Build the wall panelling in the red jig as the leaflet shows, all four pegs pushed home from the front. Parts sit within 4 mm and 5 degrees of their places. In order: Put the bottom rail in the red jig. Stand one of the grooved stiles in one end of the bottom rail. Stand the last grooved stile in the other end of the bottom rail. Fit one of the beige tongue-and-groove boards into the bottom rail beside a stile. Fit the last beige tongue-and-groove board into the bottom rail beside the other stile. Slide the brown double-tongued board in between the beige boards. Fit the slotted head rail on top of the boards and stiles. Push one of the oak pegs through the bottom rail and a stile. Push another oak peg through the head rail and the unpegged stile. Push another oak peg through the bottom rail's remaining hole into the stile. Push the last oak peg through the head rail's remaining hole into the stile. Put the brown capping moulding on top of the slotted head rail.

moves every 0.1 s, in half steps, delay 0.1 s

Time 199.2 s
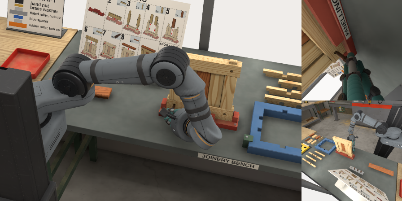C540 R521765554470550581526586456016e515676501

R504500511
R504500511
R502500511
R502500511
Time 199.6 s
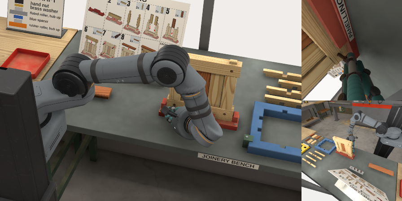C540 R521765557470550581526586456016e515677503

R504500511
R504500511
R502500511
R502500511
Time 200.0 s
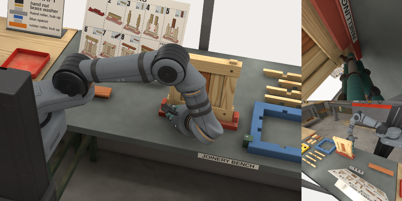C540 R522765559470550581526586456016e515677505

R504500511
R504500511
R502500511
R504500511
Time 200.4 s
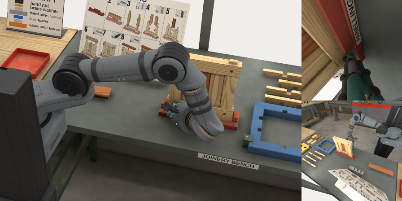C540 R523765561470550581526586456016e516677506

R504500511
R500500500
hold
hold
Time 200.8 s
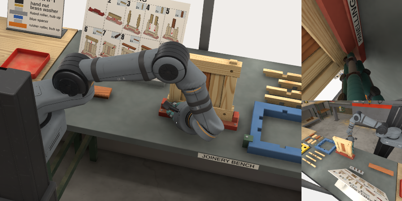C540 R523765562470550581526586456016e516677507

hold
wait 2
R500500500500500500512
hold
hold
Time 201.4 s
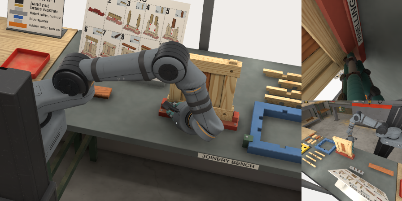C540 R523765562470550581526586456016e516677507

hold
hold
hold
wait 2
R505492476
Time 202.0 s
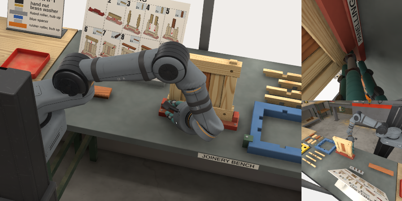C540 R523765562470550581526586456028e516677507

R506482452500500498500
R496474430499498485500
R481472425496494471500
R473474441492492460500
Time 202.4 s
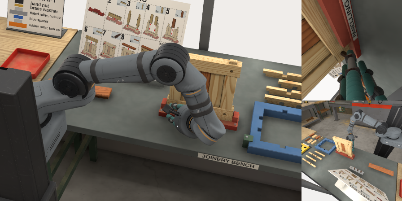C540 R523762553472552581530585456028e514673501

R468478465489488453500
R468482487486484450500
R469484502484484450500
R473484513481482451500
